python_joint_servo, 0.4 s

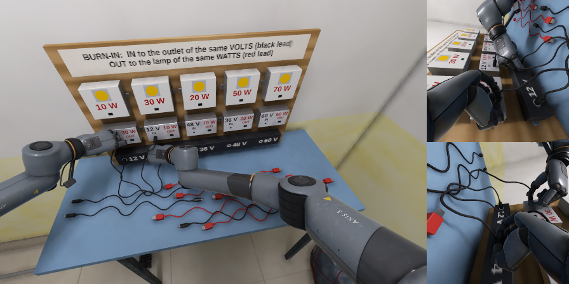R joints 58 5 -83 56 8 -12 12, 617 234 75, 66 17 -73, -5 98 18, 2, tips 17 33 107, 25 57 109, 6 45 63, -14 43 56. L joints 0 78 -25 97 -26 15 41, 588 372 178, 73 14 -67, -35 92 -20, 1, tips 16 -33 107, 25 -56 109, 6 -45 64, -14 -43 57. Torso joints 764. Base. Camera 124 1 671, 70 2 -71, 3 -100 0
right.servo_j([1.006, 0.088, -1.446, 0.976, 0.133, -0.201, 0.209])
right.gripper.move(0.002)
right.move_thumb(0.017, 0.033, 0.107)
right.move_index(0.025, 0.057, 0.109)
right.move_middle(0.006, 0.045, 0.063)
right.move_ring(-0.014, 0.043, 0.056)
left.servo_j([-0.005, 1.360, -0.442, 1.685, -0.451, 0.268, 0.718])
left.gripper.move(0.001)
left.move_thumb(0.016, -0.033, 0.107)
left.move_index(0.025, -0.056, 0.109)
left.move_middle(0.006, -0.045, 0.064)
left.move_ring(-0.014, -0.043, 0.057)
torso.move(0.764)
base.move(0.000, 0.000, 0.000)

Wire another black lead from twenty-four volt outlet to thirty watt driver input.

right.servo_j([1.013, 0.077, -1.449, 0.947, 0.143, -0.185, 0.205])
right.gripper.move(0.000)
right.move_thumb(0.019, 0.046, 0.101)
right.move_index(0.024, 0.046, 0.101)
right.move_middle(0.006, 0.044, 0.066)
right.move_ring(-0.014, 0.042, 0.059)
left.servo_j([0.021, 1.363, -0.464, 1.670, -0.449, 0.272, 0.727])
left.gripper.move(0.000)
left.move_thumb(0.017, -0.038, 0.105)
left.move_index(0.024, -0.051, 0.107)
